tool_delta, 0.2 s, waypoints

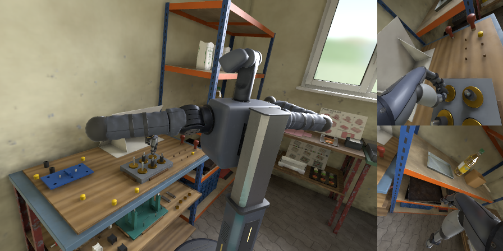R 486 403 1310, 0 100 0, -47 0 88, 96, tips 15 -12 123, 21 106 124, 4 106 125, -13 107 122, -28 104 102. L -147 544 1030, 0 100 0, -3 0 -100, 12, tips 15 -34 125, 25 -60 126, 6 -62 125, -10 -43 56, -22 -41 51. Base. Camera 632, 4 33 94, 99 -12 0

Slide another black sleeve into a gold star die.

R500500500t500500500 L500500506500500500488t502482494i498510497m499508497r500500500l500500500
